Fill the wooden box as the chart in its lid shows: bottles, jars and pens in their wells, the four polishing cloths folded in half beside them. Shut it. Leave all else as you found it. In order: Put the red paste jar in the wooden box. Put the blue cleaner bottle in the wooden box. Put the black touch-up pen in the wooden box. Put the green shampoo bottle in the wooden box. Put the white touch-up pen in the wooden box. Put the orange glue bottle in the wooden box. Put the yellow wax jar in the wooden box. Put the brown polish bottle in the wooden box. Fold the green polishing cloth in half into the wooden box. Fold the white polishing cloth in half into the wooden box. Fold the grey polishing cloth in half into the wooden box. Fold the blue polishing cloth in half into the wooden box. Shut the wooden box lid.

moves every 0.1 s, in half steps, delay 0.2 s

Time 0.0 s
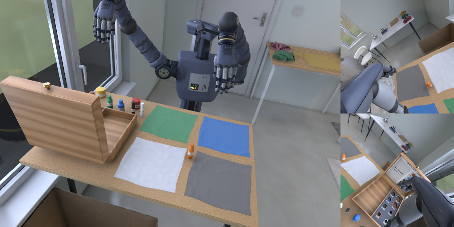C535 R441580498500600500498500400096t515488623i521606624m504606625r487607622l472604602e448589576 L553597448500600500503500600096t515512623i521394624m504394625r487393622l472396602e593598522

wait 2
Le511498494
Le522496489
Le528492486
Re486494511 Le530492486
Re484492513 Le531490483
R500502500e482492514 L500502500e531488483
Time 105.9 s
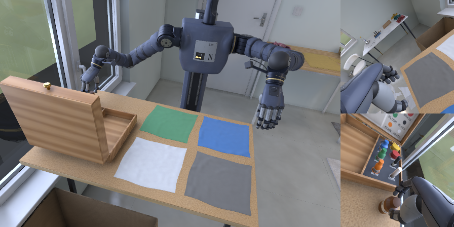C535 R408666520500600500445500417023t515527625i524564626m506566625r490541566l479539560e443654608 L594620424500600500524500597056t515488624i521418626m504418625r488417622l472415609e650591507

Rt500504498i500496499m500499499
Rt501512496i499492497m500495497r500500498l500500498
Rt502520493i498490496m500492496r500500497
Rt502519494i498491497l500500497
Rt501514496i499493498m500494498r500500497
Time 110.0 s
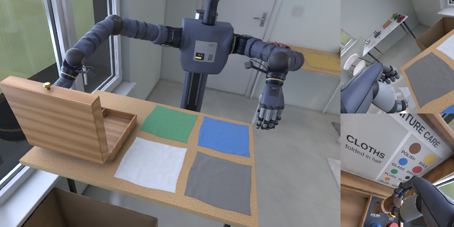C535 R405645439500600501449501414017t516530624i524561625m506564625r490543556l478542551e438581536 L594620424500600500524500597056t515488624i521418626m504418625r488417622l472415609e650591507

R500540500e504510491
R500526500e508498490
R502512500e507496493
Re501500496
hold
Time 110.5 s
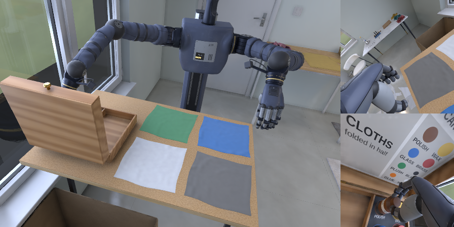C535 R405654439500600500448500414017t516530624i524561625m506564625r490543556l478542551e439583534 L594620424500600500524500597056t515488624i521418626m504418625r488417622l472415609e650591507

hold
hold
hold
R500500502
R500504502
R500508500e505498495
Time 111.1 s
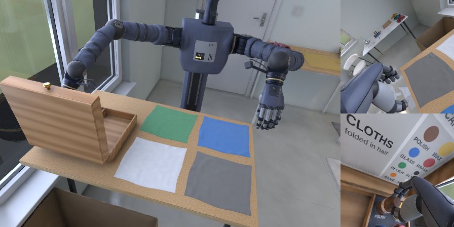C535 R405654439500600500448500414017t516530624i524561625m506564625r490543556l478542551e439583534 L594620424500600500524500597056t515488624i521418626m504418625r488417622l472415609e650591507

R500508500e507496493
R502506500e505498493
R500508502e505498495
R500510502e507496494
R500508500e509496492
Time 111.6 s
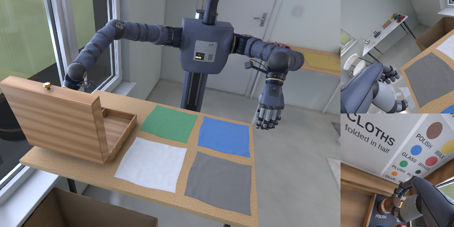C535 R405657439500600500448500414017t516530624i524561625m506564625r490543556l478542551e440583532 L594620424500600500524500597056t515488624i521418626m504418625r488417622l472415609e650591507

R502510500e508498490
R502510500e508498490
R500510500e512496489
R500508502t501519494i497489497m500490496e512494489
R500508500e516494487
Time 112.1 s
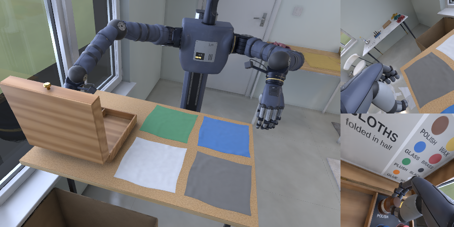C535 R405660439500600500448500414017t516530624i524561625m506564625r490543556l478542551e443582530 L594620424500600500524500597056t515488624i521418626m504418625r488417622l472415609e650591507

R500508500e517494484
R502510502500498500500e519494482
R502510502e525492481
R500506502e523492481
Re511496492
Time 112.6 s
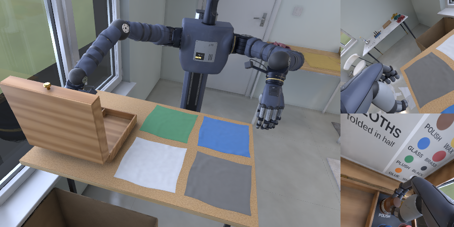C535 R405663439500600500449500414018t515530624i523561626m506563625r490543556l478542551e448580525 L594620424500600500524500597056t515488624i521418626m504418625r488417622l472415609e650591507

hold
hold
hold
hold
R500500500t501516495i499492497m500492496
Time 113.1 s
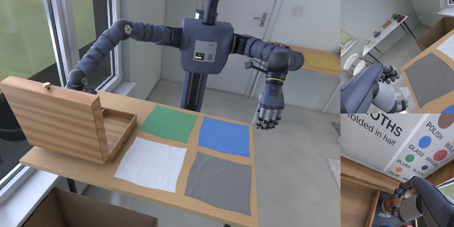C535 R405663439500600500449500414018t515530624i523561626m506563625r490543556l478542551e449580524 L594620424500600500524500597056t515488624i521418626m504418625r488417622l472415609e650591507

Rt500506499i500497499m500497499
Rt500499500i500501500m500501500
Rt500498500i499502500m500502500
Rt500497500i499503500m500503500
Rt500497500i500504500m500504500
Rt500493500i500510500m500507500r500498503l500500502
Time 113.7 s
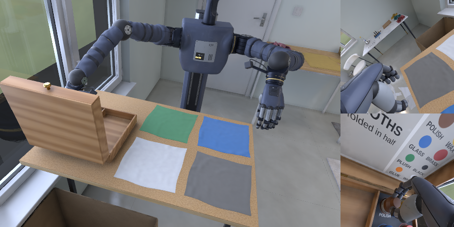C535 R405663439500600500449500414023t515527624i523563626m506566625r490543556l478542551e449580524 L594620424500600500524500597056t515488624i521418626m504418625r488417622l472415609e650591507

Rt500495500r500498506l500499504
Ri500506500r500498506
Rr500500503l501498505
Ri501500500r500500502
Rr500500502l500500502
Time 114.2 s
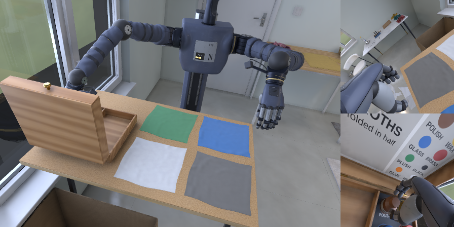C535 R405663439500600500449500414037t515521624i523573626m506573625r490540562l478540557e449580524 L594620424500600500524500597056t515488624i521418626m504418625r488417622l472415609e650591507

Rr500500502l500500502
Rr500500502
Rr500500502
R500498502
R500488502r500500501 L494502501
R500472500e494486511 L488506500
R502454502e489476518 L478512500
